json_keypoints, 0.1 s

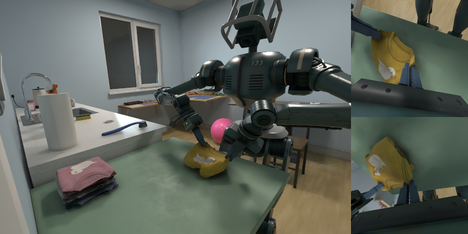R 342 -64 899, -2 55 -83, -44 -75 -49, 4. L 375 85 895, -11 -52 -84, -24 84 -49, 4. Base. Camera 897 369 1182, -66 -71 -23, -72 69 -5
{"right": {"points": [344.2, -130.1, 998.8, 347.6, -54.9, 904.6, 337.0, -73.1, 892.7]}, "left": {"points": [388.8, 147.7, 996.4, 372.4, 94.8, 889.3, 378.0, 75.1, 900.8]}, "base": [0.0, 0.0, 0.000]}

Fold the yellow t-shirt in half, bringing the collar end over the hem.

{"right": {"points": [347.3, -138.8, 1005.2, 349.9, -59.0, 915.1, 338.9, -72.4, 905.1]}, "left": {"points": [384.8, 155.3, 1001.5, 368.2, 93.4, 899.6, 376.0, 77.9, 909.7]}, "base": [0.1, 0.0, 0.000]}
